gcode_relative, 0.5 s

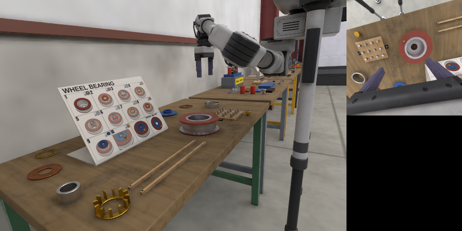R 524 114 259, 0 0 -100, 0 100 0, 110. Base. Camera 93 1005 324, 56 -79 -25, -82 -56 -7

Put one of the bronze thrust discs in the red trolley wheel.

G91 G1 X66.4 Y-66.0 Z-29.7 A0.0 B0.0 C0.0 S70.8
